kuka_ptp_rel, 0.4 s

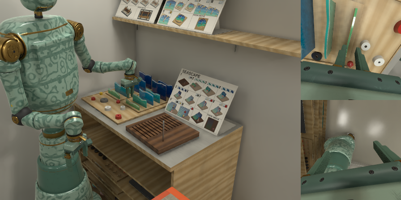R joints -1 -1 1 104 44 -128 44, 333 -241 922, 0 0 -100, 0 -100 0, 110. L joints -10 32 12 109 79 -127 16, 291 424 974, 0 -1 -100, -49 -87 1, 22. Torso joints 531. Base. Camera 1010 -1096 1707, -32 85 -41, 93 36 1

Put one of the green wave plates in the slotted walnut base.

R: PTP_REL {A1 -0.01, A2 -0.11, A3 0.06, A4 0.20, A5 0.05, A6 -0.26, A7 0.08}
L: PTP_REL {A1 0.16, A2 -1.48, A3 0.26, A4 -2.54, A5 -3.50, A6 3.01, A7 -3.97}
